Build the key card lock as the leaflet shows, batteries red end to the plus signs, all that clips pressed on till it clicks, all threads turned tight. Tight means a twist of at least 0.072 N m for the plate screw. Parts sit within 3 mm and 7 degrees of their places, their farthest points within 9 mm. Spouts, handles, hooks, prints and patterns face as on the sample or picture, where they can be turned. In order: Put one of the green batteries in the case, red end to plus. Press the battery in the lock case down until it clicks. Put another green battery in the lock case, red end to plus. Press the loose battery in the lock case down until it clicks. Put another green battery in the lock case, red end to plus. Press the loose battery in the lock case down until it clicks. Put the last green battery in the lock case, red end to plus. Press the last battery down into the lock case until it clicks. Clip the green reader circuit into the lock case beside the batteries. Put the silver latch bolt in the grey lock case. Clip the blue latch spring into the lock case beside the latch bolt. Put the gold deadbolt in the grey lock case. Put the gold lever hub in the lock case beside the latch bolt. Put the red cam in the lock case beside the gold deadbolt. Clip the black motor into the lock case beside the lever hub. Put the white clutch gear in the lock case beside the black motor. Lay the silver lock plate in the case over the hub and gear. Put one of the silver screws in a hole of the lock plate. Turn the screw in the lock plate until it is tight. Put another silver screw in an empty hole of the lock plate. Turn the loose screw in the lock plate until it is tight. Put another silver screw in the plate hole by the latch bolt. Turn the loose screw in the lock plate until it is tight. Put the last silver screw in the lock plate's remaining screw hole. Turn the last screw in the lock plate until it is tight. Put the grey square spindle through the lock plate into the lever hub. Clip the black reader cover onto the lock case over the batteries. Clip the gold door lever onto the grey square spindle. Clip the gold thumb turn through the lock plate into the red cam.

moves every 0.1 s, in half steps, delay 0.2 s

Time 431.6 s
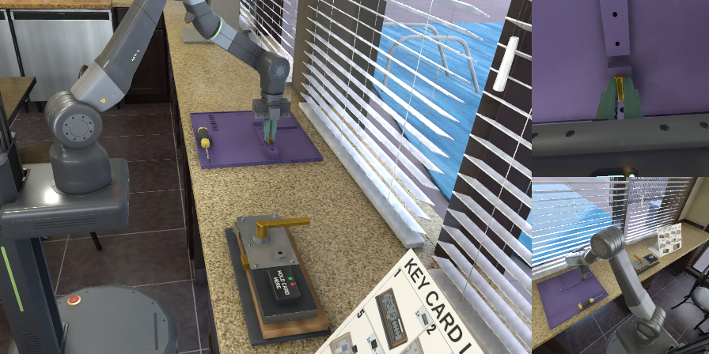C530 R510657575500600500598500522007e443538553

R497444495
R498440488
R499434464
R500434436
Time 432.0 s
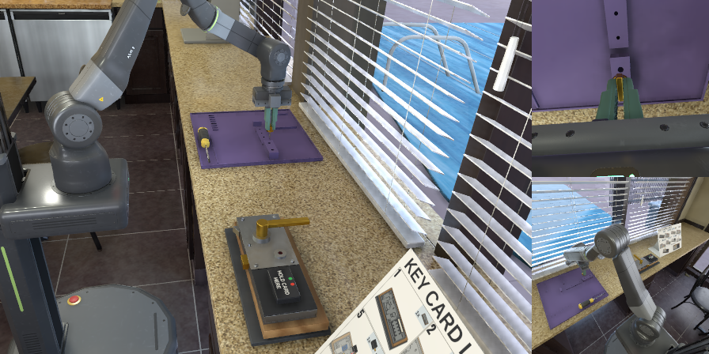C530 R510644574500600500598500522007e437533550

R499450410
R500472394
R501490386498500501500
R501496386
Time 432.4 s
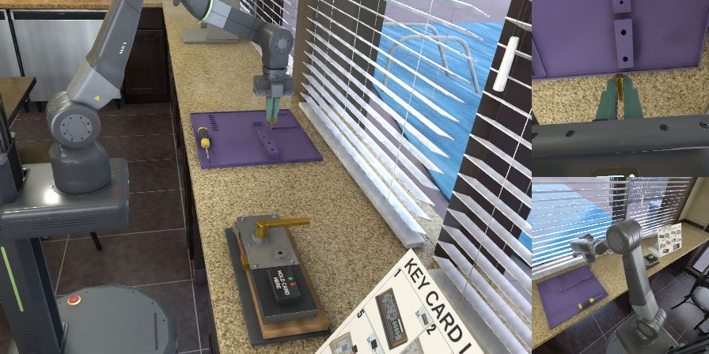C530 R510634557500600501598500522007e433527539

R501498386
R501498386
R501500386
R499500387
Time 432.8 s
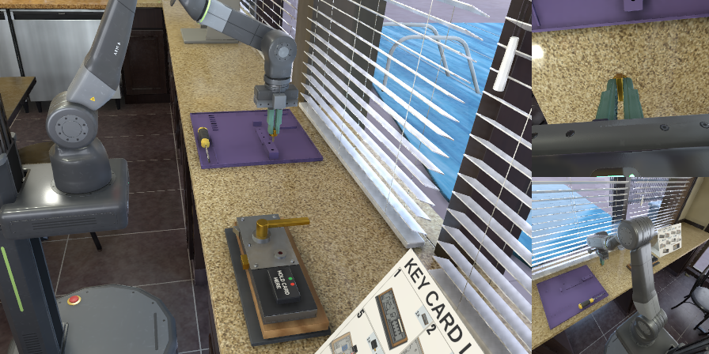C530 R511634532500600501598500522007e433525529

R499498387
R499498387
R501498386
R501498386
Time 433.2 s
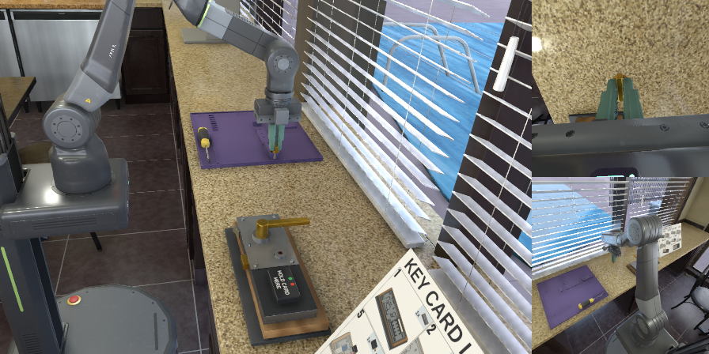C530 R511634511500600501598500522007e434525522

R499498387
R499498387
R499498387
R500498389
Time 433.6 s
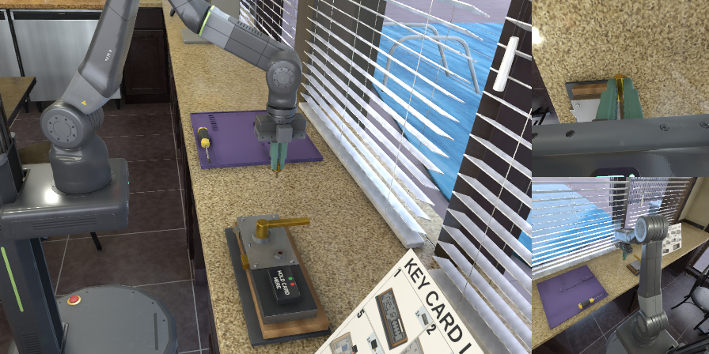C530 R512634486500600501598500522007e437526512

R500498389
R500500389
R500500389
R498504394
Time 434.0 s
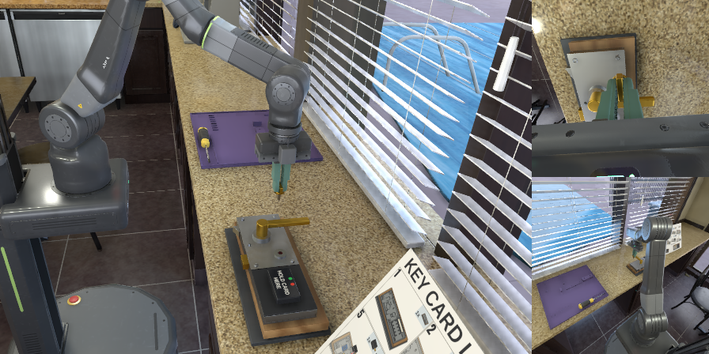C530 R513634458500600501598500522007e442531498

R498512408
R500520423
R499530446
R498536467
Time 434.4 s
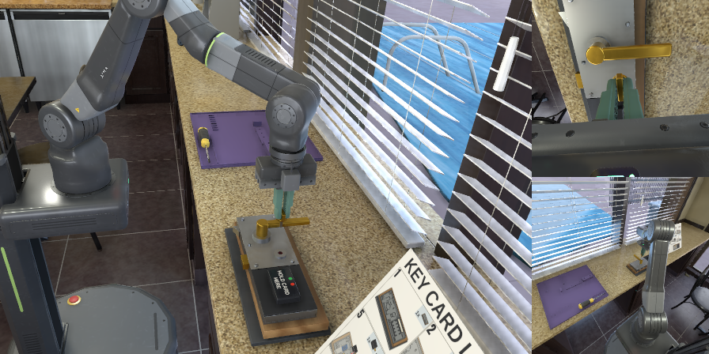C530 R513636439500600500598500522007e445536489

R497530486499502498500
R498522496
hold
R499502503
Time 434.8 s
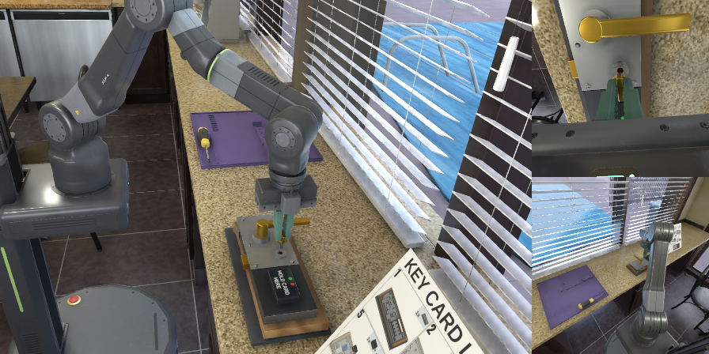C530 R513644433500600500598500521007e449541483

hold
hold
R496498502
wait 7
R497498504
hold
hold
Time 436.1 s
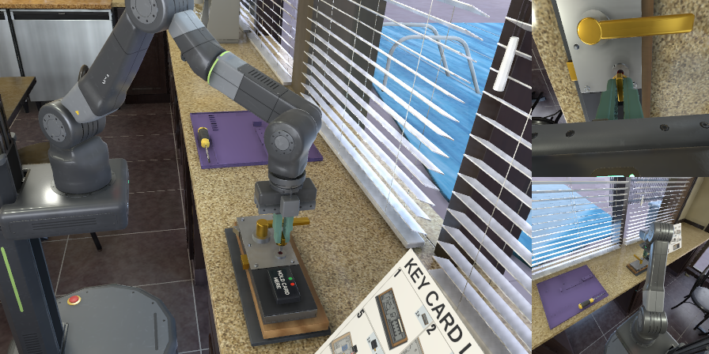C530 R513644433500600500598500521007e449541483

hold
R497504504
R497510504
R497516504
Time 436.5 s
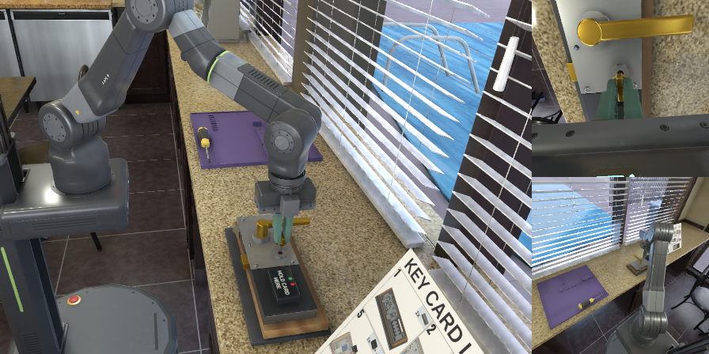C530 R513645433500600500598500521007e449541484

R498516501
R498516501
R498512501
R496506502
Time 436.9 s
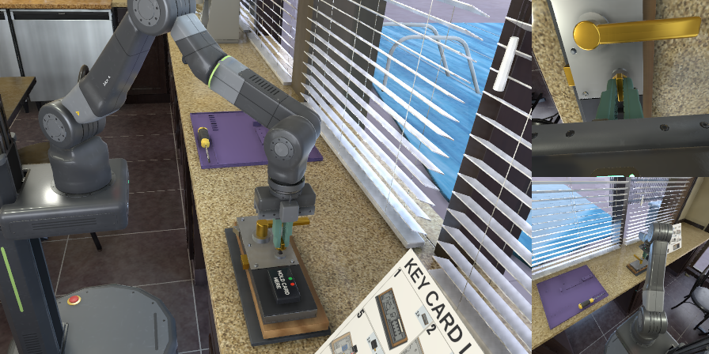C530 R513649433500600500598500521007e450543483

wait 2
R498498501
hold
R498504501
R498512501500498500500
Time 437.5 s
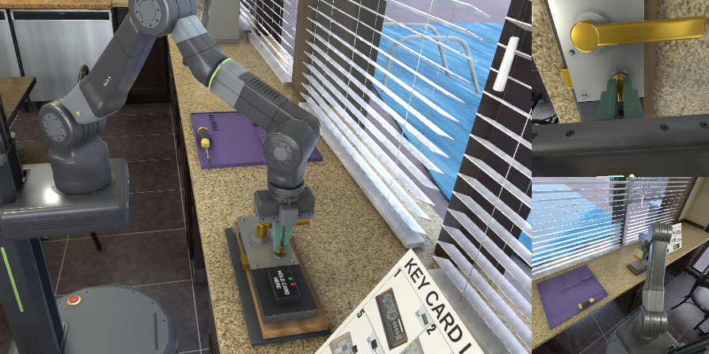C530 R513650433500600500598500521007e451543483

R498518501
R498518501
R496526502
R496534502
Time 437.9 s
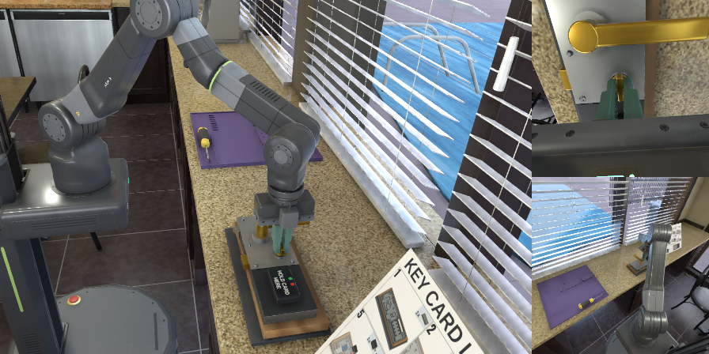C530 R513651433500600500598500522007e451544482

R496540502
R496544502
hold
hold
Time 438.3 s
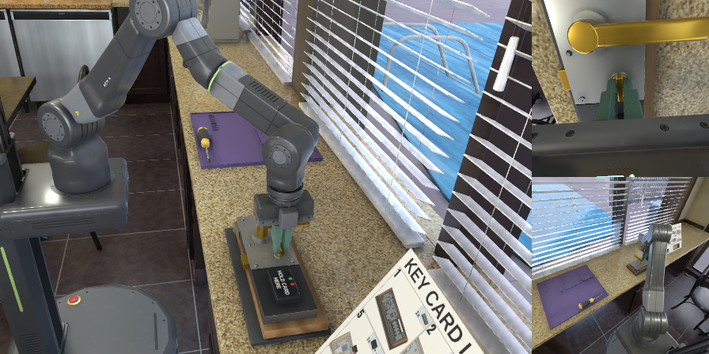C530 R513652433501600499598499522007e452544482

R497530504
R497520504
R497510504
R496502502
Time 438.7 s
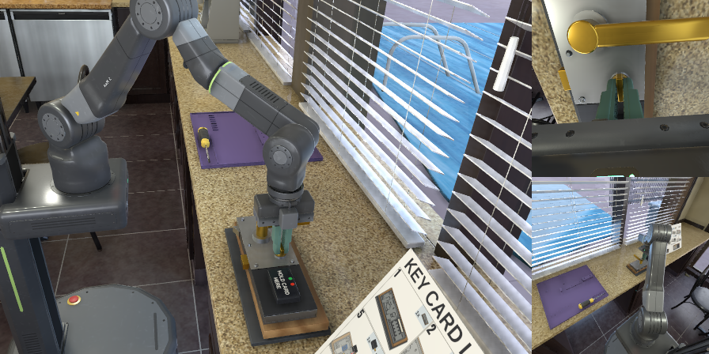C530 R513652433500600500597500522007e452544482

R496498502
R496496502
hold
hold
R496498502500502500510
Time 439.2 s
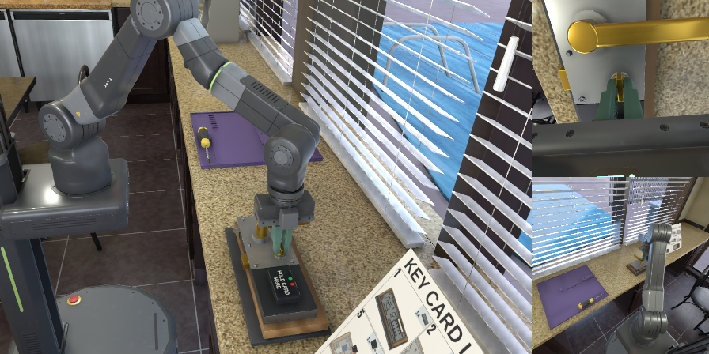C530 R513652433500600500597500522007e451544482

R496498502500502500505
hold
hold
R499500503
hold
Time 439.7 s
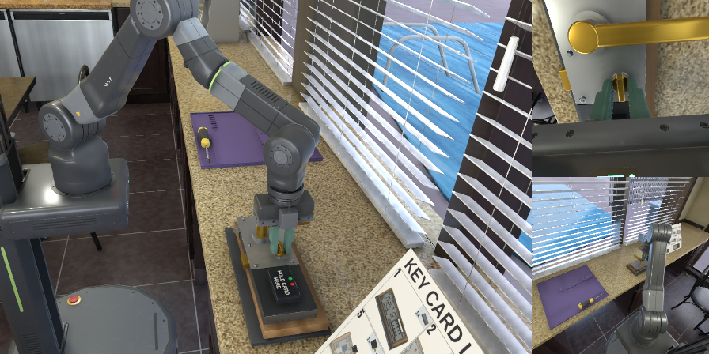C530 R513652433500600500598500522013e451544482

hold
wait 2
R498480501
R498458501
R496430502
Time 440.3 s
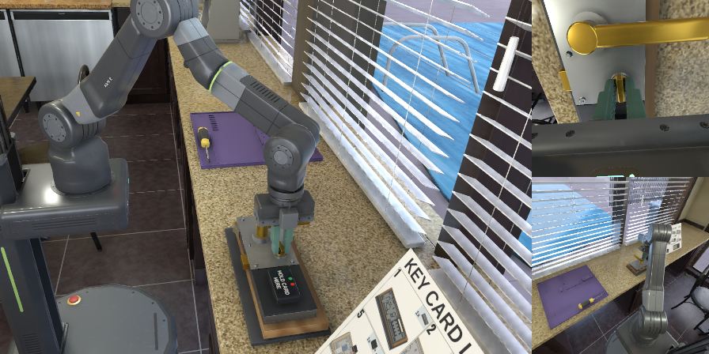C530 R513651433500600500598500521012e451543483

R496414502
R498406501
R498410501
R498426501
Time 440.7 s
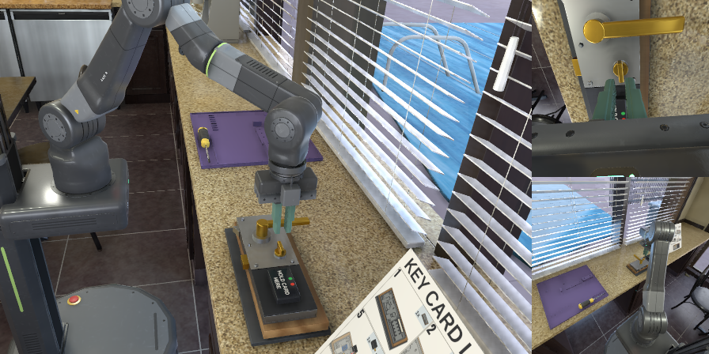C530 R513634433500600500598500521012e445538485

R496446502
R498472501
hold
hold
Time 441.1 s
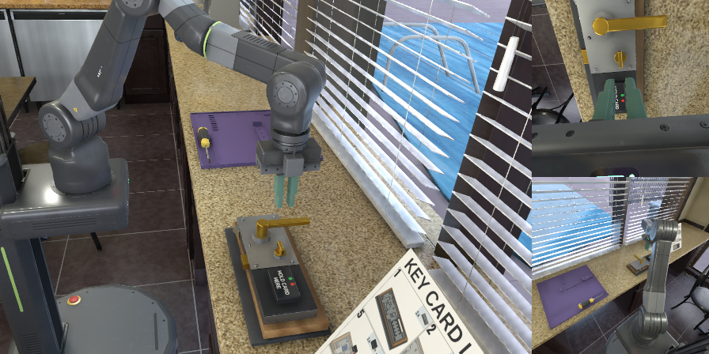C530 R513622433500600500598500521012e443535487

hold
R496498502
hold
hold
